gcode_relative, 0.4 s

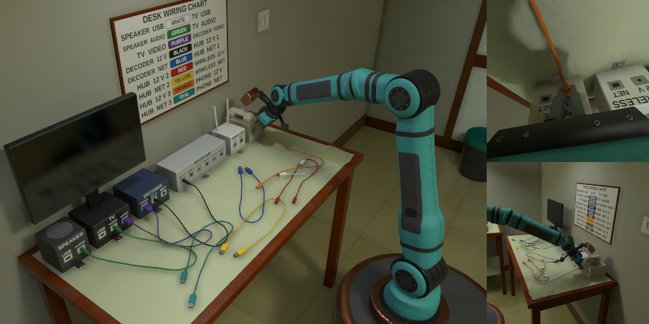R 516 -649 53, 38 -34 -86, 66 75 0, 10. Base. Camera 723 928 915, -8 -84 -54, -100 9 0

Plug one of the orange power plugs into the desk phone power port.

G91 G1 X0.0 Y0.1 Z-0.3 A0.4 B0.0 C0.5 S0.2
